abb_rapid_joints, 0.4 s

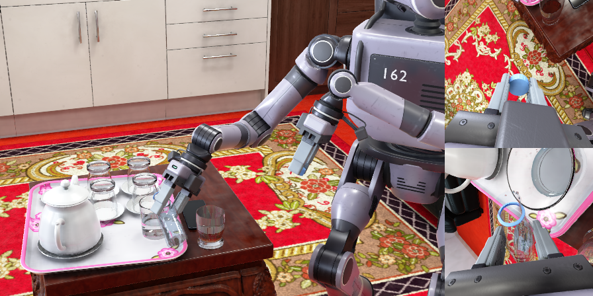R joints 16 35 1 93 20 -71 -67, 538 -480 106, 60 -25 -76, -71 27 -65, 46. L joints 73 -16 -63 72 -133 91 162, 465 -171 265, 34 -31 -89, -94 -1 -35, 32. Torso joints 187. Camera 1750 272 908, -82 -40 -41, -44 90 1
T_ROB_R: MoveAbsJ [15.5,35.3,0.7,93.2,19.6,-71.0,-67.2], vmax, fine, tool0;
T_ROB_R: g_MoveTo 46.3;
T_ROB_L: MoveAbsJ [73.3,-16.1,-62.6,71.6,-132.8,90.7,162.0], vmax, fine, tool0;
T_ROB_L: g_MoveTo 31.8;
Set_torso [186.8];

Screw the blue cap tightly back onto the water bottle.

T_ROB_R: MoveAbsJ [15.4,35.3,0.8,93.3,19.7,-70.9,-67.2], vmax, fine, tool0;
T_ROB_R: g_MoveTo 40.8;
T_ROB_L: MoveAbsJ [73.3,-16.1,-62.6,71.7,-132.8,90.7,162.0], vmax, fine, tool0;
T_ROB_L: g_MoveTo 22.0;
